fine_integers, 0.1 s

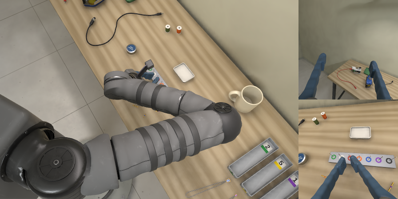R 480 -203 849, 66 -16 -74, -27 -96 -3, 13. L 395 533 1270, 100 4 -7, 3 -100 -5, 124. Camera 82 -417 1685, 34 20 -92, 48 -88 -1
47974,-20303,84909,28391,-4071,11093,1300,39534,53283,127020,-22557,139,-21016,12400

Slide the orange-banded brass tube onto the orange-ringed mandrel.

47568,-18111,85844,29383,-6168,8554,1300,39542,53274,127031,-22561,147,-21013,12400
